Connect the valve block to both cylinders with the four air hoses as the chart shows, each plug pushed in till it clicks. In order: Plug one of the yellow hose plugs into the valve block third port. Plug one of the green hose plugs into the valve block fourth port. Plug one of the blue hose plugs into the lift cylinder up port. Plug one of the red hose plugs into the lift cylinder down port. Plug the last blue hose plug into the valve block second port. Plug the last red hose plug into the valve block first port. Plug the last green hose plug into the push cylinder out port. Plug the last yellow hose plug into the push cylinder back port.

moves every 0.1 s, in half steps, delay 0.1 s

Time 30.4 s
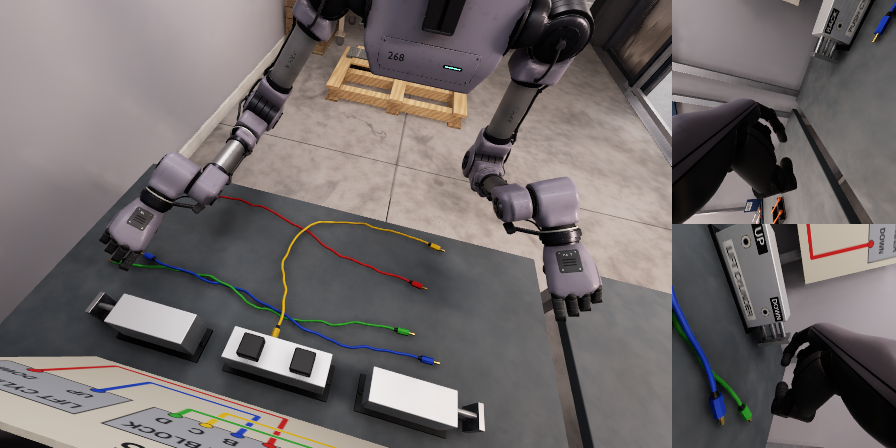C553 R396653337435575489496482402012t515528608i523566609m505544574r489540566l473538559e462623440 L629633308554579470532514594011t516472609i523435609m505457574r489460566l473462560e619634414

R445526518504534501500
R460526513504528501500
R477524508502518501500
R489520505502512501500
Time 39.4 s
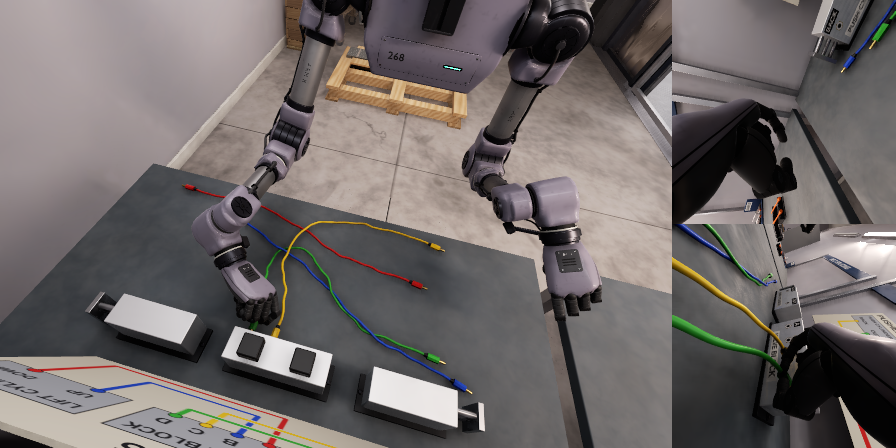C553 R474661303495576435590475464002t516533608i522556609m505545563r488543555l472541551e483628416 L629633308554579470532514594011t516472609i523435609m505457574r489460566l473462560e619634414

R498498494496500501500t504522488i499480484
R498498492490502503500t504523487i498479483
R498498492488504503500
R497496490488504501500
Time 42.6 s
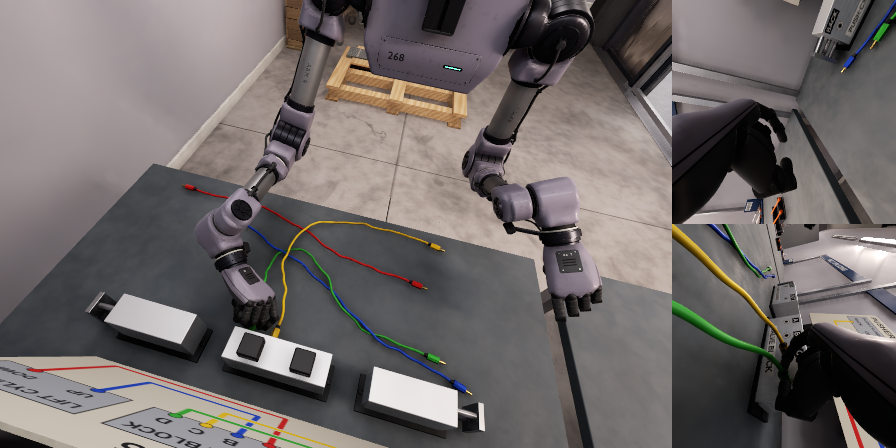C553 R474661300492570429590474464004t513532608i522558611m505545563r488543555l472541551e483628416 L629633308554579470532514594011t516472609i523435609m505457574r489460566l473462560e619634414

Rt501492501i501508499m500499503r500499503l500499502
Rt502493500m500499507r500499505l501498505
Rt502497500m500499509r500499506l501497505
R500496500t501501500i500501500r500499506l501498506
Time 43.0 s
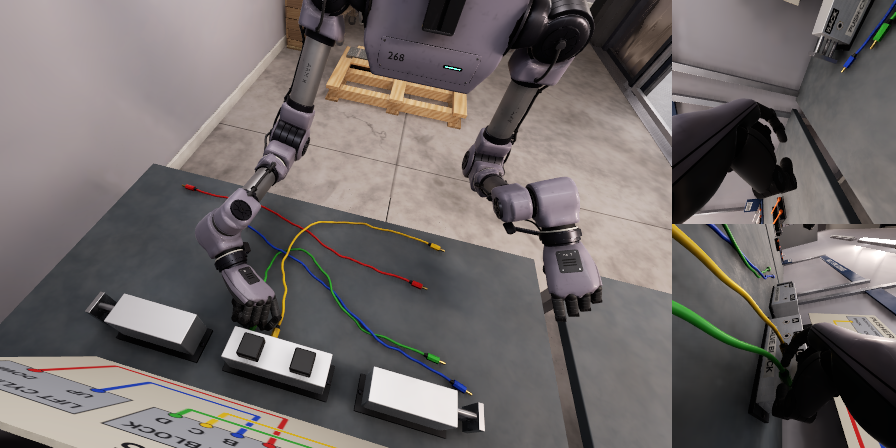C553 R474661301493570429589473464014t514526609i523565610m505543567r488542559l473539554e483628417 L629633308554579470532514594011t516472609i523435609m505457574r489460566l473462560e619634414

R498478507t501502500m500500505r500499505
R492458517500502500500r500499504l500500503
R473446530502510501500
R456444542502518501500
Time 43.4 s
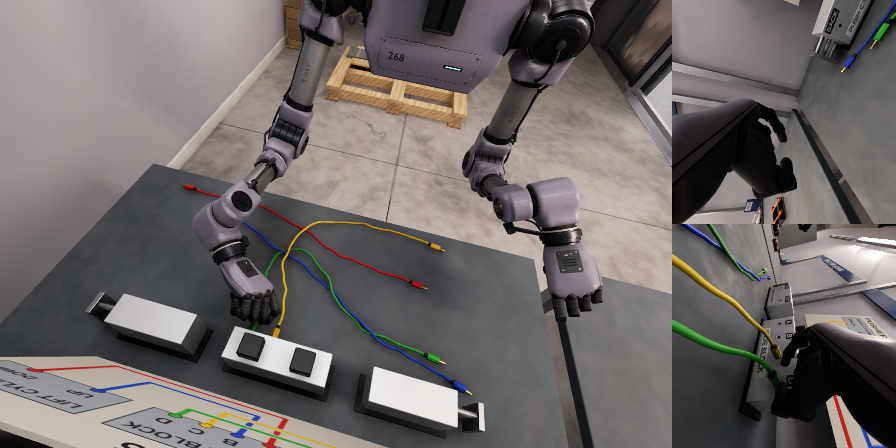C553 R472655303491570429589473463012t515527609i523565610m505543574r489540565l473537559e482628419 L629633308554579470532514594011t516472609i523435609m505457574r489460566l473462560e619634414

R446456544502528499500
R443472541502536499500
R444484537502538499500
R443488535502540499500
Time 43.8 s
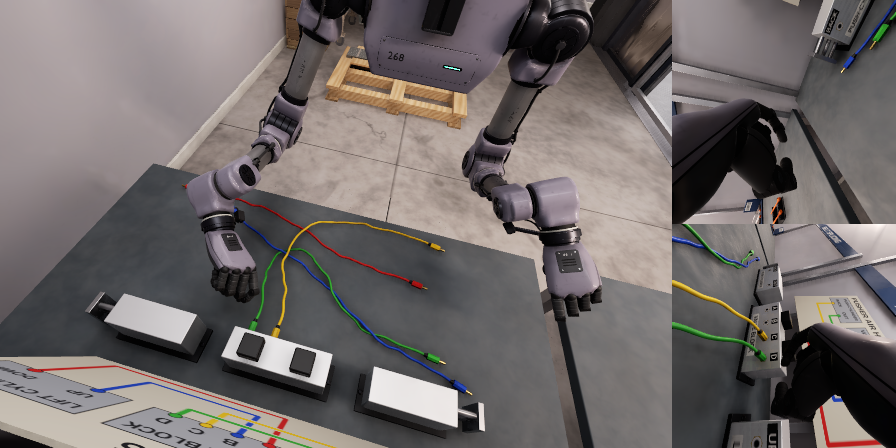C553 R460647312477572434579474444012t515527609i523565610m505543574r489540566l473538559e477629430 L629633308554579470532514594011t516472609i523435609m505457574r489460566l473462560e619634414

R443494533502540501500
R443498533502540501500
R442502531502540501500
R442502531502540501500
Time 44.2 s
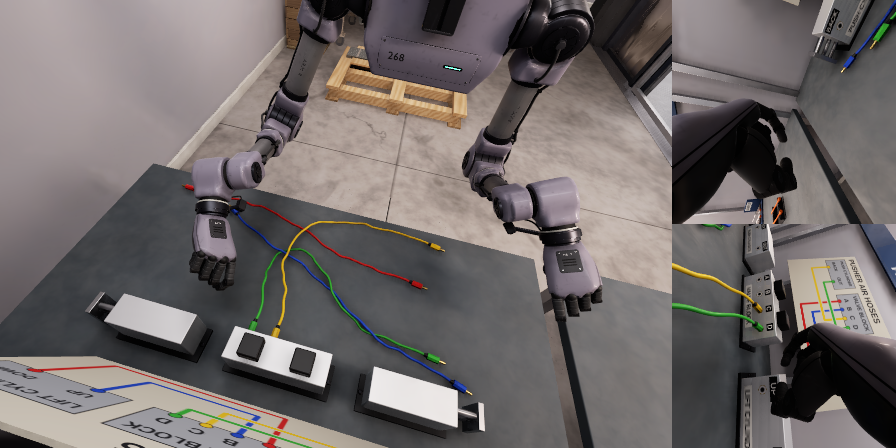C553 R448646320460573445560475424012t515527609i523565610m505543574r489540566l473538559e476629438 L629633308554579470532514594011t516472609i523435609m505457574r489460566l473462560e619634414

R442504531504540501500
R444506530504540501500
R444510528505540503500
R446512528503542503500
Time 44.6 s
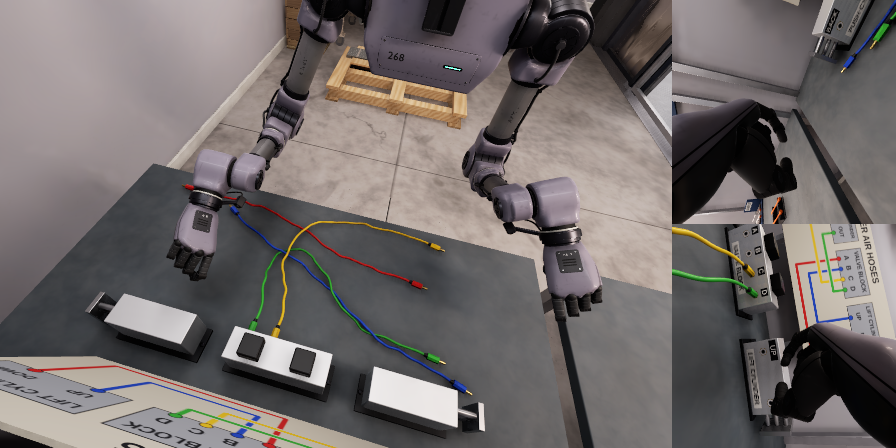C553 R435646327446574460536477409012t515527609i523565610m505543574r489540566l473538559e477630442 L629633308554579470532514594011t516472609i523435609m505457574r489460566l473462560e619634414

R447510527502540501500
R446512528504540501500
R446512528504540501500
R447514525504542501500
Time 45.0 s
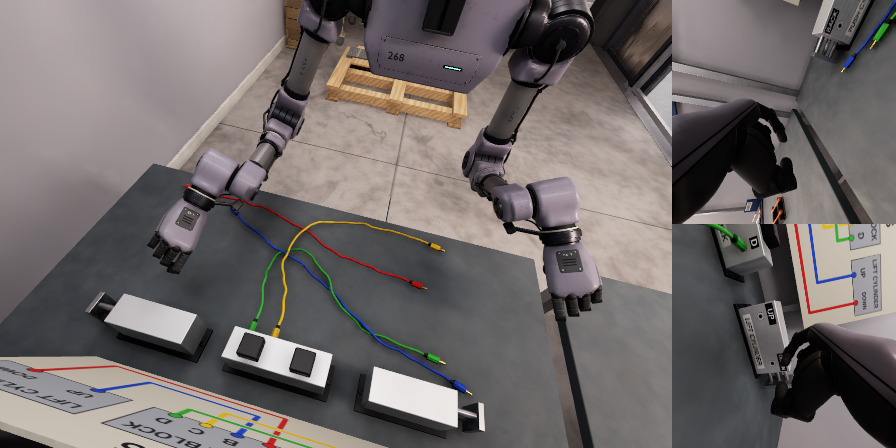C553 R423648333437575478509479403012t515527609i523565610m505543574r489540566l473538559e477630442 L629633308554579470532514594011t516472609i523435609m505457574r489460566l473462560e619634414

R449516525504542501500
R449516525505540503500
R451518524505540503500
R453520524504540501500
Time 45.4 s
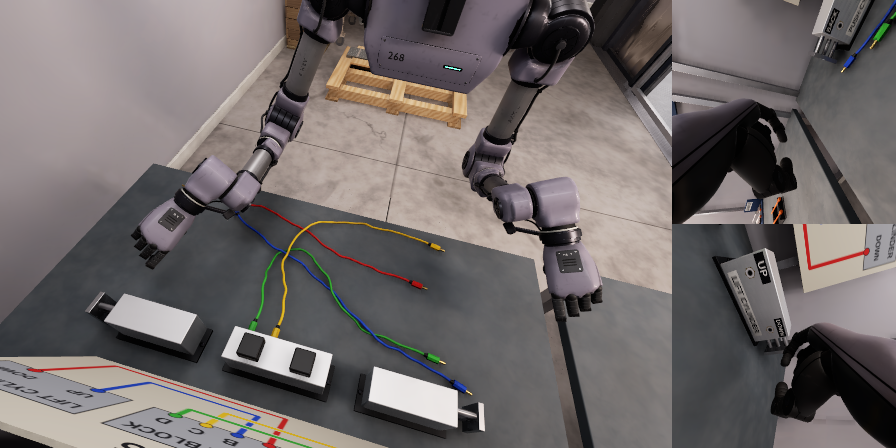C553 R412651339434575499480482404012t515527609i523565610m505543574r489540566l473538559e477629438 L629633308554579470532514594011t516472609i523435609m505457574r489460566l473462560e619634414

R455522523504540501500
R458524520504540501500
R467524516504534501500
R478522510504526501500
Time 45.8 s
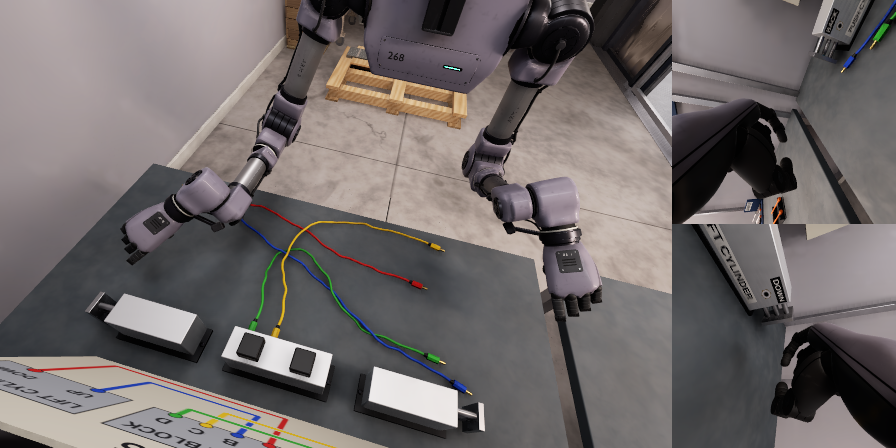C553 R402656345437575521452484414012t515527609i523565610m505543574r489540566l473538559e475628430 L629633308554579470532514594011t516472609i523435609m505457574r489460566l473462560e619634414

R488520508502518499500
R493518504502512499500
R497512503
hold
